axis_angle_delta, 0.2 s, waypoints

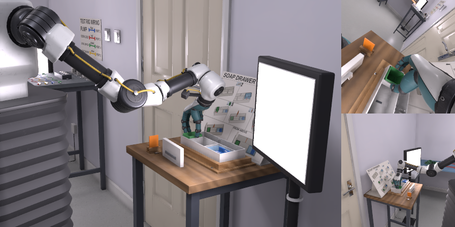R 526 -358 74, 0 0 -100, 35 94 0, 50, tips 15 14 124, 24 79 126, 7 79 125, -10 40 65, -22 39 59. Base. Camera -758 -1321 543, 75 62 -24, 64 -77 0

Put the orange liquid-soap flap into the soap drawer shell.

position: -0.6 0.6 2.1; rotation: -0.37 -0.93 0.02 0.6; gripper: 2.9; thumb: 0.0 1.2 0.0; index: 0.0 -1.3 0.0; middle: 0.0 -1.2 0.0; ring: 0.0 0.0 0.1; little: 0.0 0.0 0.0
base: 0.0 0.0 0.0
